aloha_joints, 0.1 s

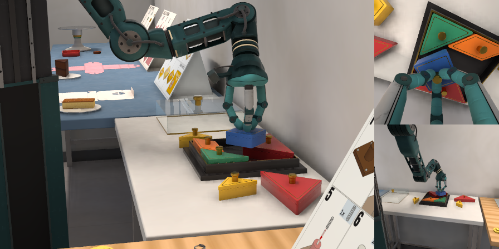R joints -51 27 79 -42 -104 -98, 416 297 105, 1 0 -100, -74 68 -1, 9, tips 0 -12 152, 12 7 152, -11 6 152. Torso joints 811. Base. Camera 1312 -770 439, -70 68 -23, 70 71 -2
[-0.885, 0.467, 1.385, -0.729, -1.819, -1.711, 0.06, 0.000, -0.012, 0.152, 0.012, 0.007, 0.152, -0.011, 0.006, 0.152, 0.811, 0.000, 0.000, 0.000]

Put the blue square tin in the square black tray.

[-0.884, 0.457, 1.349, -0.719, -1.780, -1.662, 0.00, 0.000, -0.003, 0.148, 0.002, 0.001, 0.147, 0.000, 0.000, 0.146, 0.811, 0.000, 0.000, 0.000]
